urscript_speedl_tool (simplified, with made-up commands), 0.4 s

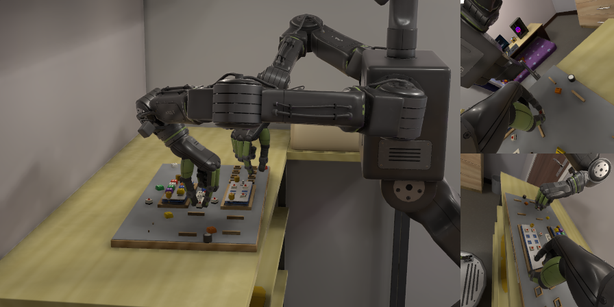R 61 508 1779, 8 99 -7, -71 1 -70, 11, tips 15 28 124, 15 65 125, 7 43 74, -10 40 66, -22 39 60. L -64 516 1558, 0 100 -1, -97 0 26, 1, tips 15 -34 125, 16 -57 126, 6 -44 67, -9 -40 60, -21 -40 54. Base. Camera 581, 0 26 97, 100 0 0

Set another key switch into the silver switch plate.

right: speedl(in_tool([-0.030, -0.044, 0.000, 0.08, -0.03, -0.95]), a=5)
right: rq_move(226)
right: set_thumb([0.000, 0.000, 0.000])
right: set_index([0.000, 0.000, 0.000])
right: set_middle([0.000, 0.000, 0.000])
right: set_ring([0.000, 0.000, 0.000])
right: set_little([0.000, 0.000, 0.000])
left: speedl(in_tool([-0.208, -0.045, -0.026, -0.01, -0.01, -0.24]), a=5)
left: rq_move(255)
left: set_thumb([0.000, 0.000, 0.000])
left: set_index([0.000, 0.000, 0.000])
left: set_middle([0.000, -0.002, -0.006])
left: set_ring([-0.002, -0.002, -0.003])
left: set_little([0.000, -0.001, -0.003])
set_base([0.000, 0.000, 0.000])
